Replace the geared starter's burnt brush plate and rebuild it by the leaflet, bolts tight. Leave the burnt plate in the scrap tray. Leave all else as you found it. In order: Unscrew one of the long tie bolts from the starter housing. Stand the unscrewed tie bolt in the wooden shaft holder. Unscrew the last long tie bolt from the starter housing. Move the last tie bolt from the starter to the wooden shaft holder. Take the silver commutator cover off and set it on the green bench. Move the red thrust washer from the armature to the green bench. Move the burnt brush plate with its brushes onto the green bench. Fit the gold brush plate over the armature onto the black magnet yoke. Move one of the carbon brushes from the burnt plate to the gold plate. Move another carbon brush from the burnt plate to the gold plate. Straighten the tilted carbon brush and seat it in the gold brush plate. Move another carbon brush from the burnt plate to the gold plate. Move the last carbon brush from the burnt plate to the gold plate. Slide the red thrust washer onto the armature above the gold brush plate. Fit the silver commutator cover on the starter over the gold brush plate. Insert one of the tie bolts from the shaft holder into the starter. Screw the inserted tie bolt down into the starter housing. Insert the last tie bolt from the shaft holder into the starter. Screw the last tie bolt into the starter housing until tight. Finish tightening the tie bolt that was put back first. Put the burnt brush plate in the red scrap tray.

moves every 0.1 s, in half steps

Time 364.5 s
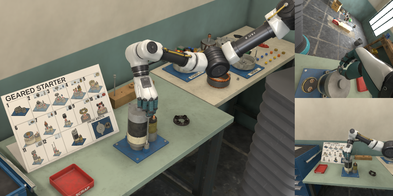C534 R509724561499600500537501407007t515536624i524558626m506557626r490540566l478539559e573690599

R503496501500506500500t500504500i500494500m500494500
R503496501500512500500t500504500i500499499m500494499
R503496501500520500500t500503499i499497499m500498499
R503496501500528500500t501508497i499495498m500496497r500500498l501500499
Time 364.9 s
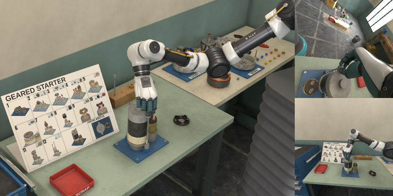C534 R509724561500600500527500404004t515537625i524557626m506555626r490540566l478539559e574691601

R504498502500540500500t501512495i498492497m500495496r500500497l501500497
R504496502501568502500t501511496
R506496501499594503500t501511497m499493497r500500497
R506496501498608501500t501512496i498491497m499492496r500500497l501501498
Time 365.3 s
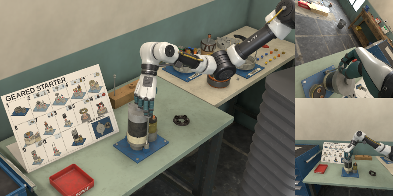C534 R510724561499600501477500403002t515539624i524556625m506555626r490540562l479539556e583698609

R504496499498612501500t502513495i498490497m499491496l501501498
R503496498498612501500t502514494i498489496m500490495r500500497l500501498
R505496497498610501500l500500498
R505496497500612500500r500501497l500500498
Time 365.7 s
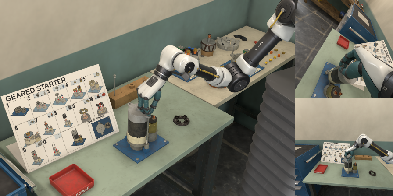C534 R510724561499600500415499447001t515539623i525555626m506555625r490540559l479540554e596708604

R505496497500614500500t502515495m499491496l500501498
R504494495500612500500
R502494496500610500500r500501498l500501499
R502496496502612499500
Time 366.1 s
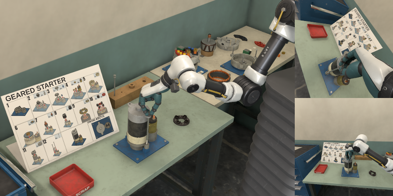C534 R510724560499600499403499523001t515539624i524555625m506554626r490541557l478541552e603710582

R502496496502610499500
R502496496500610500500t502513495i498492497m500494496r499501499l500501499
R501496497500604500500t502514495i497491497m500493496
R501494497500590500500t502515494m500492496r500501499
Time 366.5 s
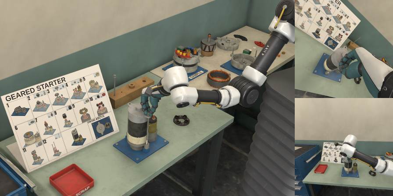C534 R510725560499600500444499583001t515539624i524555626m506554625r490542556l478542551e597702568

R501494497500570500500
R501494497500540500500r500501500
hold
hold
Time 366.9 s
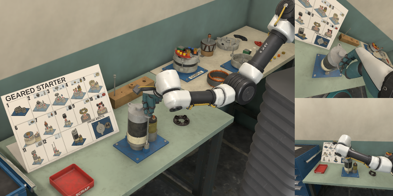C534 R510724560499600501466499594001t515539624i524555626m506554626r490543556l478542551e592697565

hold
R501494502t501507498i499495498m500496498
R502494503499496498500t500499500i500499500m500499500
R502494503500488500500t500498500i500502500m500502500
R504496502500478500500t500497500i500505500m500505500
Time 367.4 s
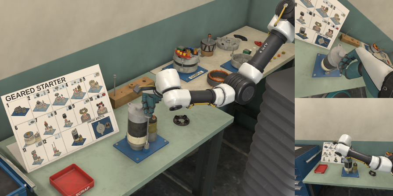C534 R510724560499600500462499593004t515536624i524556626m506554626r490543556l478542551e592697565

R503496501500468500500t500495500i500508500m500509500r500499502l500499501
R503498501500458500500t500494500i499506500m500508500r500500504l501498505
R503498501500434500500t500497500i499503500m500504500r500499504l500499503
R504498499500408500500i500500499r500497504l501498505
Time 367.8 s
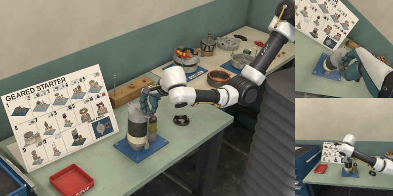C534 R510724561500600500435500576017t515531624i523563626m506563626r490543559l478541554e597702569

R506496501500394500500t500501500m500499499r500497504l500500503
R504496502501390502500r500499504l500500503
R503496501501390502500r500501503l500500502
R502498499501390502500r500500502
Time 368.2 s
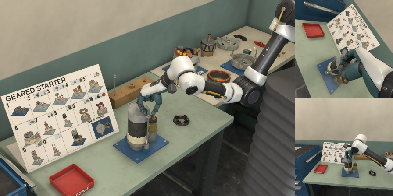C534 R510724561499600500401499511016t515532624i524562625m506562625r490540564l478540558e603710582

R502498499500392500500i500499500r500500502
R502498499500390500500l501500501
R502496499500390500500
R503496501500390500500l501499501
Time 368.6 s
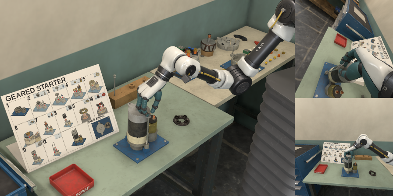C534 R510724561499600501421499439015t515532624i524561625m506562625r490540566l479540559e596708603

R501496502501392497500l500499501
R500496500501392497500
R499496498501392497500
R501496497500392500500
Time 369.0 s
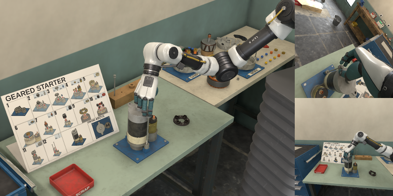C534 R510724561499600501485501401015t515532624i524561625m506562625r490540566l479539560e583698608

R501496497500400500500
R503496498499412498500
R504494499499446498500
R504494499500478500500
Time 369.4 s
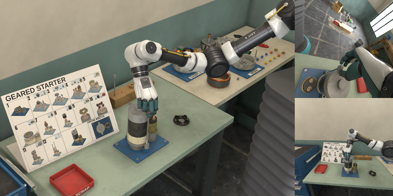C534 R509724560500600499542500409015t515532624i524561625m506562625r490540566l478539560e572689598

hold
hold
hold
R500498500t500505500i500496500m501496500
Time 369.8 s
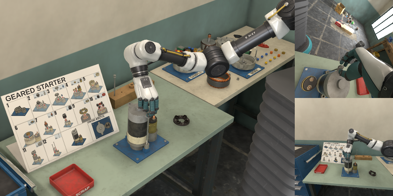C534 R510724561499600500543500410015t515532624i524561625m506562625r490540566l478539560e572688598

R500498500502502499500
R501498502502504499500i500496500m500496500
R503496501500506500500t500504500i499500500m500496500
R504496502500512500500t500504500m500496500
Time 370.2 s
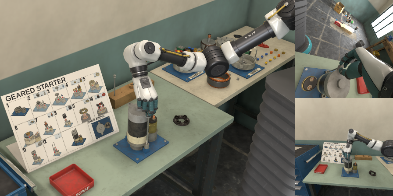C534 R509724561500600500541500409007t515536624i524559625m506557625r490540566l478539560e572688598

R504496502500520500500t500504500m500496500
R503498501500530500500t500502499i500498499m500499499
R503498501500542500500t501508497i499494498m499496497r500500498l500500498
R504498502500568500500t502514494i499491497m499493496r500500497l501500497
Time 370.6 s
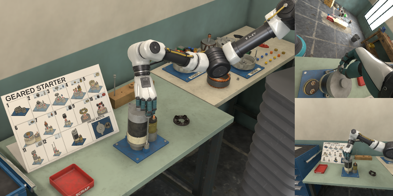C534 R509724561500600500522500402005t514538624i524559625m506556625r490540566l478539559e576692603

R506496501501596502500t502511496i499494498m499495497
R507496500501610502500i499493498m500495498r500500497l501501497
R506496498498612501500t502511496i498492497m500494497r500500497
R505496497498612501500t503512495i498491497l501501498
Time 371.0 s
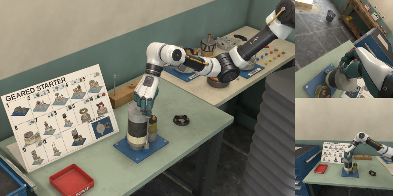C534 R510725561500600501453501412002t514540623i524559625m506555625r490540562l479540556e589703610

R505496497498614501500t503513495i498490497m500493497r500500497l500500498
R505496497501612502500l500500498
R505496497502610499500r500501497l500500498
R504496495502610499500
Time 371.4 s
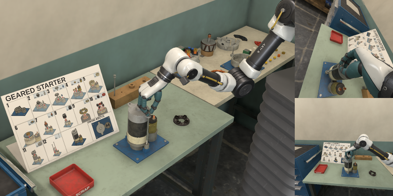C534 R510725561500600500404500470000t514540623i525558625m506552623r490540559l479540553e600710594

R502496496502612499500t503514495i497489496m500498499r500501498l500501498
R501496494503614501500
R499496496503614501500
R499496496502612499500t505515494r499501499l500501499
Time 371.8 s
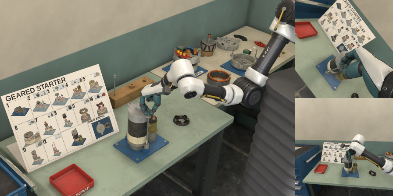C534 R510725561500600500412500548000t513540623i524557625m506551623r490541557l478541551e602707575

R499496496502606499500
R499496498502592499500t506516494m500500501r500501499
R499494498502574499500
R500494500502544499500
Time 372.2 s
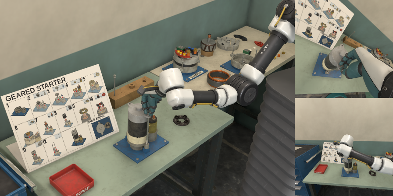C534 R510725560500600500458500591000t513540623i524557625m506551623r490542556l478542551e593698566

R500494500500518500500
R501494502500504500500
hold
hold
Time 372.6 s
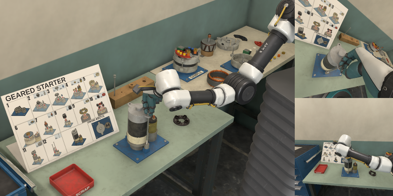C534 R510725560499600500466499594000t513539624i524557625m506551624r490542556l478542551e591697565

R502496499500500500500
hold
Rt507516494r499501500
hold
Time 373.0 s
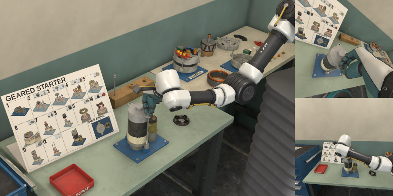C534 R510725560499600500467499594000t513540624i524557625m506551623r490542556l478542551e592697565

Rt505511497i498493498r500501500
R499496503499496498500t501503499i500498499r501500500
R499496503501492497500t500498500i500501500m500502500r501499500
R498496501501484497500t500497500i500504500m500504500r500499500
